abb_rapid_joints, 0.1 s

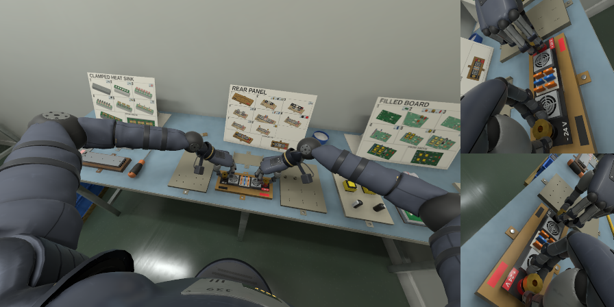R joints 66 38 -84 93 98 -56 -51, 485 -69 864, 0 0 -100, -10 100 0, 19, tips 14 29 124, 24 62 125, 7 64 125, -10 43 56, -22 42 51. L joints 85 46 -113 104 92 -30 -19, 485 110 864, 0 1 -100, -32 95 1, 18, tips 15 -30 124, 24 -64 125, 6 -62 125, -9 -41 57, -21 -41 52. Torso joints 719. Base. Camera 127 15 1427, 64 13 -76, 19 -98 0
T_ROB_R: MoveAbsJ [65.8,37.7,-83.9,92.7,98.3,-55.8,-50.7], vmax, fine, tool0;
T_ROB_R: g_MoveTo 19.0;
T_ROB_R: Set_thumb [14.4,29.0,124.2];
T_ROB_R: Set_index [24.1,62.2,125.2];
T_ROB_R: Set_middle [6.6,63.8,125.1];
T_ROB_R: Set_ring [-10.1,42.7,56.1];
T_ROB_R: Set_little [-21.7,42.1,51.3];
T_ROB_L: MoveAbsJ [85.5,45.8,-113.1,103.9,92.1,-29.7,-19.2], vmax, fine, tool0;
T_ROB_L: g_MoveTo 18.3;
T_ROB_L: Set_thumb [15.4,-29.7,124.0];
T_ROB_L: Set_index [24.1,-63.7,125.1];
T_ROB_L: Set_middle [6.3,-62.3,124.6];
T_ROB_L: Set_ring [-9.5,-40.8,57.5];
T_ROB_L: Set_little [-21.4,-40.6,51.9];
Set_torso [718.7];
Set_base [0.0,0.0,0.0];

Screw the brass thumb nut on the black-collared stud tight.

T_ROB_R: MoveAbsJ [65.7,41.0,-85.7,99.0,87.8,-47.6,-29.8], vmax, fine, tool0;
T_ROB_R: g_MoveTo 4.0;
T_ROB_R: Set_thumb [16.3,39.4,121.9];
T_ROB_R: Set_index [23.2,57.9,124.1];
T_ROB_R: Set_middle [6.3,58.6,123.1];
T_ROB_R: Set_ring [-10.4,42.0,56.7];
T_ROB_R: Set_little [-22.0,42.0,51.7];
T_ROB_L: MoveAbsJ [80.0,44.3,-104.7,97.2,108.2,-40.9,-48.3], vmax, fine, tool0;
T_ROB_L: g_MoveTo 3.7;
T_ROB_L: Set_thumb [16.5,-44.0,119.6];
T_ROB_L: Set_index [22.6,-55.5,123.5];
T_ROB_L: Set_middle [6.1,-56.2,122.4];
T_ROB_L: Set_ring [-10.5,-41.7,56.6];
T_ROB_L: Set_little [-21.1,-40.6,51.7];
